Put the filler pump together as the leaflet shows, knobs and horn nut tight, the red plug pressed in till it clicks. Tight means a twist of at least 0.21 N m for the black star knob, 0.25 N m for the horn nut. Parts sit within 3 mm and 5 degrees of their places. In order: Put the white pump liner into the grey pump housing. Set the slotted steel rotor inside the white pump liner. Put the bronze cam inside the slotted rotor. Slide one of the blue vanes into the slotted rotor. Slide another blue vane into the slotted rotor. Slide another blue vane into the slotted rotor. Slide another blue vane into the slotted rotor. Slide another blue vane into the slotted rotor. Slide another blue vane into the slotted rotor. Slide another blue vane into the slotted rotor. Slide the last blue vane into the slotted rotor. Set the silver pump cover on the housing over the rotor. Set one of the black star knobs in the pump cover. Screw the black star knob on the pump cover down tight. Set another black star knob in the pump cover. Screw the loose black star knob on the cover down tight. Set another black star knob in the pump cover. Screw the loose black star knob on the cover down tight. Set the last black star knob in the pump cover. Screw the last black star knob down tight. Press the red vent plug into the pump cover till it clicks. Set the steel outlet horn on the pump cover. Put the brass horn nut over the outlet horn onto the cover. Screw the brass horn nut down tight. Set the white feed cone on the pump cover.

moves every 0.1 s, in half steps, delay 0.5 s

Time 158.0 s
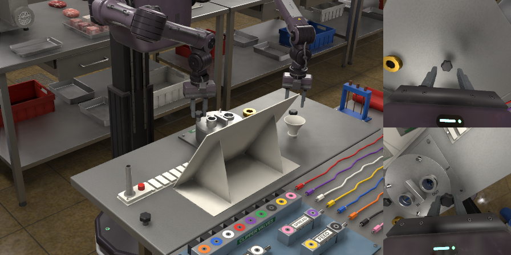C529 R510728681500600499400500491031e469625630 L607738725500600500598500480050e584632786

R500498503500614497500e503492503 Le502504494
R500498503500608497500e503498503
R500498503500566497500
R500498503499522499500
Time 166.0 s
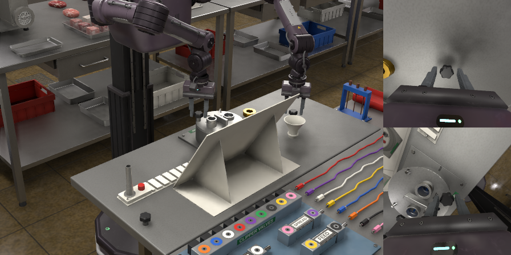C529 R510728681500600500400500506040e472618633 L607747725500600500598500480050e585636784

R497500500499386499500e514466529
R497498500500386500500
R497498500500386500500
R497498500500386500500e513470533
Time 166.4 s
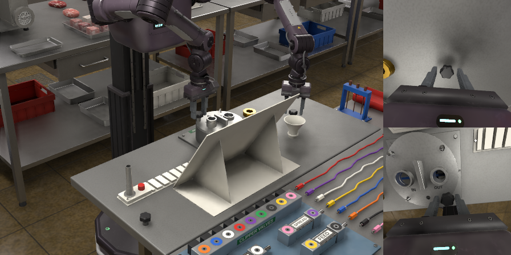C529 R511728681500600500432500427040e474611637 L607747725500600500598500480050e585636784

R497498500500386500500
R497498500500384500500e505488515
R497500500500386500500e500504497
R497500500500386500500e503500503
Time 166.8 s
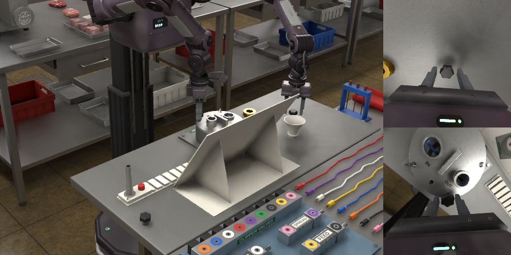C529 R510728681500600500525500403040e478602644 L607747725500600500598500480050e585636783

R497498500500386500500e501504499
R497498500500394500461
R497500500500434500500
R497498500500484500500
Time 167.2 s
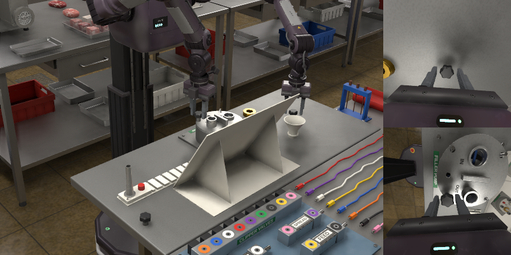C529 R510728681500600499586500448040e479598649 L607747725500600500598500480050e585636783

R497498500500546500500
R497500500500594500500
R497500500500612500500
R497500500500614500500
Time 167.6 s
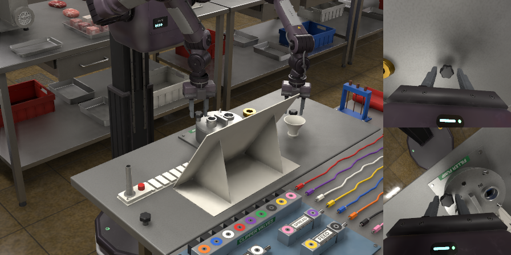C529 R510728681500600500595500531040e479597649 L607747725500600500598500480050e585636783

R497500500500614500500
R497500500501614499500e490532475
R496500502500614497500
R496500502499616499500
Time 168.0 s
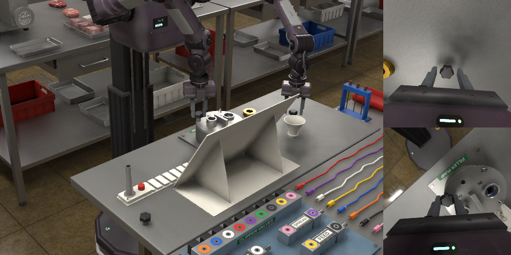C529 R510728681500600500600500504031e478600647 L607747725500600500598500480050e585636783

R496500502500616497500
R496500502500614497500
R496500502500614500500e492530485
R496500502500614500500
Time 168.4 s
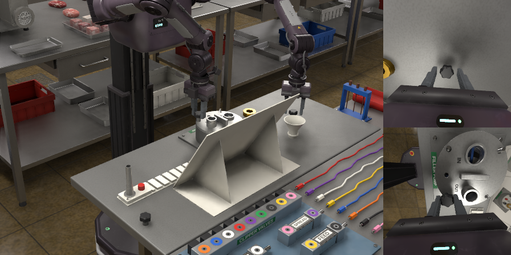C529 R511728681500600500567500426031e476607640 L607747725500600500598500480050e585636783

R495500503500614500500
R496500504501616499500
R496500504501614499500e491528489
R496498504501614499500
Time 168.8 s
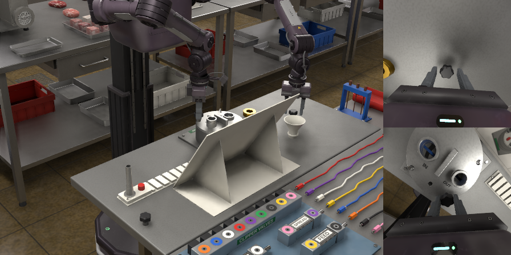C529 R511728681500600500485500401031e473615634 L607747725500600500598500480050e585636784

R496498504501616499500
R497498503500614497500
R499498504500614497500e494530495
R499498504500614497500e500508500 Le502502491
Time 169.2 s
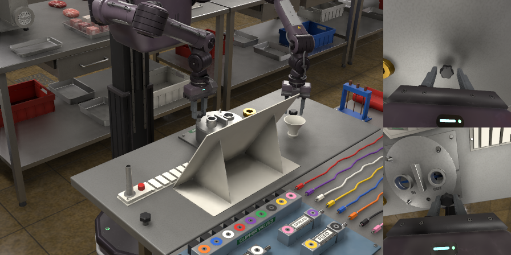C529 R510728681500600500409500459031e470623631 L607747725500600500598500480050e585636784

R499498504500614497500e503500500
R499498504500616497500e497510497 L497498500
R499500504500616497500e501502499
R499498501500610500500e503498500
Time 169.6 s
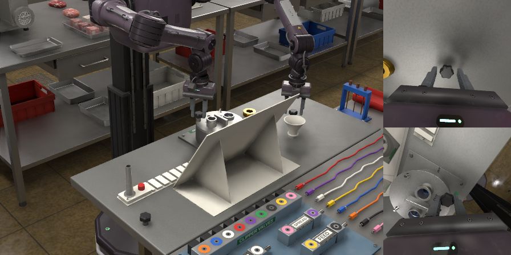C529 R510728681499600500406500534031e468629629 L607747725500600500598500480050e585636784

R496498502500570500500
R495498503500526500500
hold
hold
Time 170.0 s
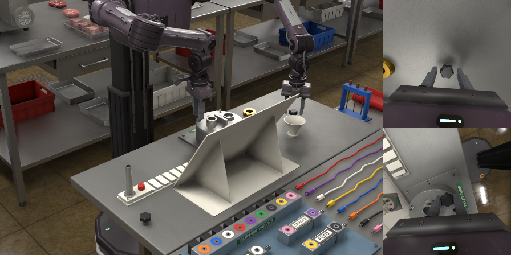C529 R510728681500600500466500594032e468631629 L607747725500600500598500480050e585636783

R496500502501504499511 L496498502500500500460
L496498502500500500460
R496500502500502500500 L497498500500500500460
hold
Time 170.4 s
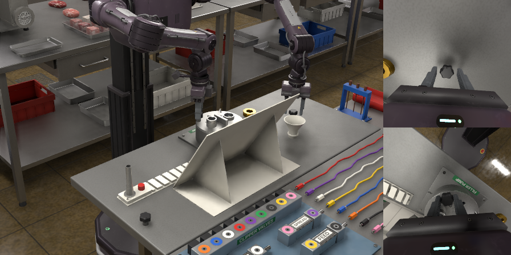C529 R511728681500600499516501599031e468631629 L607747725500600500598500480050e585636783

hold
hold
R497498500
L497498500500500500464
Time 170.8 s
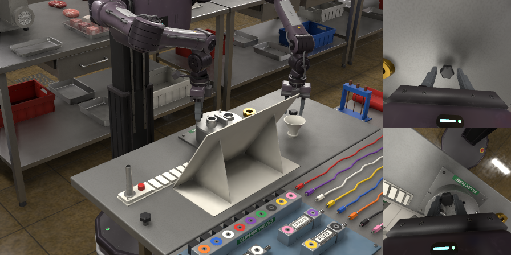C529 R511728681500600499517501598031e467631629 L607747725500600500598500480050e585636783

hold
hold
hold
hold
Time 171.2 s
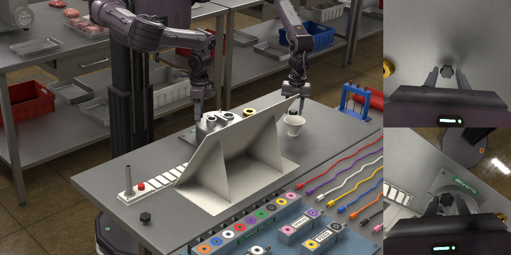C529 R510728681500600499518501598042e468631629 L607747725500600500598500480036e585636783

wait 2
R497474500 L494470498
R496450499500498500509e497458500 L488438492499498499500
R492450488500492500500e485452492 L469406478499490499500
R486464471500484500500e471468485 L444388461500482500500
R477482442500468500500e450474477 L418402435503476500500
R471496413500450500500 L399432418503468500500e513484437
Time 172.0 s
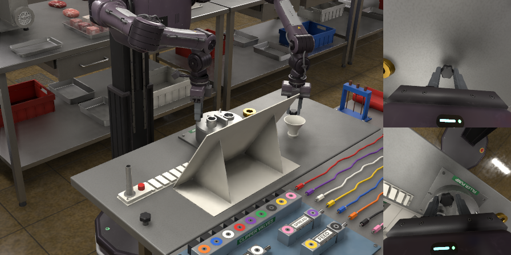C529 R510728681500600499518501598042e468631629 L607746725499600500598501480030e585636783

R465500392500438500500 L388466409501464501500e513480410
R460498379500430500500 L385490406499464501500e509480396
R456498378500426500500 L385504409499464501500e502490387
R459498381500426500500 L386506412499464501500e490490376
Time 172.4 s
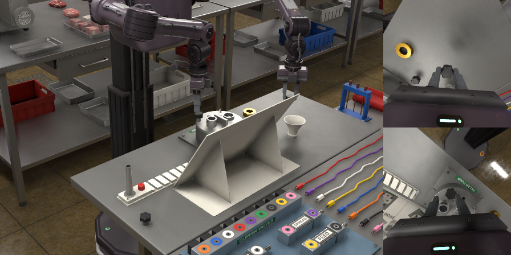C529 R508718674500600499504501600050e460621625 L596724716501600499600499492030e584630785

R459498381499426501500 L396506421500466500500e482496382
R459498378497426500500 L414504432500470500500e477508399
R459498378499426499500e448500499 L439506454499478501500e481512435
R459498378500426500500e456514498 L464506474499488501500
